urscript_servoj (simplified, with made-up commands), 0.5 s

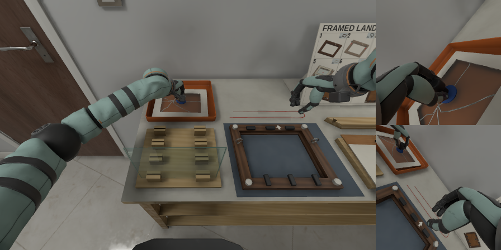R joints 46 88 -21 123 101 -86 63, 478 -303 1021, -1 0 -100, 98 19 -1, 16, tips 13 25 104, 18 53 105, 3 54 105. L joints 71 29 -52 72 56 -63 58, 677 31 880, 15 -13 -98, -94 29 -18, 6, tips 12 -29 104, 18 -50 105, 3 -47 104. Torso joints 213. Base. Head 0 41. Camera 162 -2 1329, 63 0 -78, 0 -100 0
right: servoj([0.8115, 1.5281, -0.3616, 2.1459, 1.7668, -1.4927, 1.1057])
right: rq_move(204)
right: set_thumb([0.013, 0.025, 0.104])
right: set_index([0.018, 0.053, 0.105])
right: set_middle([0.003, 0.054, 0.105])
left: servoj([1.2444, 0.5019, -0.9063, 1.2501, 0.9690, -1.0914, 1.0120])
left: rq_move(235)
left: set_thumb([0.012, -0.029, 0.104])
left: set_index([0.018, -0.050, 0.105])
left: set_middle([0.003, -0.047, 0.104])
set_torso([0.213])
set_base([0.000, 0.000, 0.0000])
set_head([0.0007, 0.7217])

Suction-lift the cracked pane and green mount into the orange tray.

right: servoj([0.8109, 1.5273, -0.3619, 2.1433, 1.7661, -1.4923, 1.1031])
right: rq_move(203)
right: set_index([0.018, 0.054, 0.105])
left: servoj([1.0175, 0.5406, -0.8366, 1.4901, 0.3835, -0.8508, 1.1975])
left: rq_move(255)
left: set_thumb([0.014, -0.039, 0.101])
left: set_index([0.017, -0.040, 0.101])
left: set_middle([0.003, -0.045, 0.103])
